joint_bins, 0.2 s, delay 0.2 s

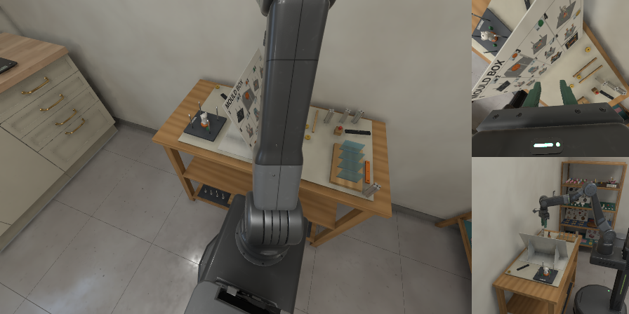R joints -20 35 65 0 80 -30, 601 131 323, -1 0 -100, 77 -64 -1, 38. Torso joints 498. Base. Camera -101 26 728, 53 20 -82, 35 -94 0

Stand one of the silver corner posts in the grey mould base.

145 139 125 128 119 132 89 128 128 128 128
